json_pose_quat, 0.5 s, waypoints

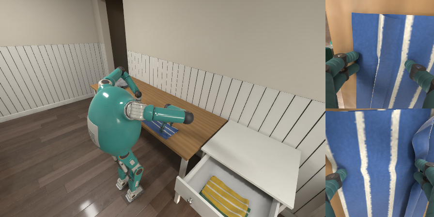R 370 -174 816, -2 -1 -100, -100 -1 2, 113, tips 0 -64 144, 12 65 146, -12 66 146. L 324 207 817, -1 0 -100, 100 1 -1, 77, tips 0 51 145, 12 -43 146, -12 -43 146. Base. Camera -398 -843 1666, 62 59 -52, 71 -70 5
{"right": {"position": [0.370, -0.174, 0.816], "rotation": [0.009, 0.712, -0.703, -0.003], "gripper": 0.113, "thumb": [0.000, -0.064, 0.144], "index": [0.012, 0.065, 0.146], "middle": [-0.012, 0.066, 0.146]}, "left": {"position": [0.324, 0.207, 0.817], "rotation": [0.005, -0.704, -0.711, 0.005], "gripper": 0.077, "thumb": [0.000, 0.051, 0.145], "index": [0.012, -0.043, 0.146], "middle": [-0.012, -0.043, 0.146]}, "base": [0.000, 0.000, 0.000]}

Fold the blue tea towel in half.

{"right": {"position": [0.364, -0.175, 0.813], "rotation": [0.006, 0.711, -0.703, 0.000], "gripper": 0.126, "thumb": [0.000, -0.072, 0.144], "index": [0.012, 0.072, 0.145], "middle": [-0.012, 0.071, 0.145]}, "left": {"position": [0.321, 0.208, 0.814], "rotation": [0.006, -0.703, -0.711, 0.007], "gripper": 0.084, "thumb": [0.000, 0.052, 0.146], "index": [0.012, -0.049, 0.146], "middle": [-0.012, -0.047, 0.146]}}
